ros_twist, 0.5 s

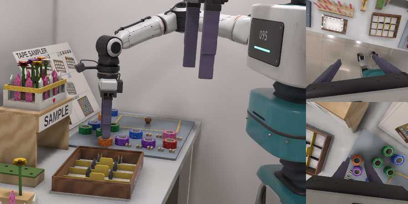R 486 -340 52, 0 0 -100, 2 -100 0, 57. L 345 188 336, 0 0 -100, 0 -100 0, 128. Camera 557 1064 458, -15 -97 -21, -99 14 6

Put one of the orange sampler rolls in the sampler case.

right_twist: {linear: {x: 0.000, y: 0.000, z: -0.021}, angular: {x: 0.00, y: 0.00, z: 0.00}}
right_gripper: {position: 0.037}
left_twist: {linear: {x: 0.000, y: 0.000, z: 0.000}, angular: {x: 0.00, y: 0.00, z: 0.00}}
left_gripper: {position: 0.128}
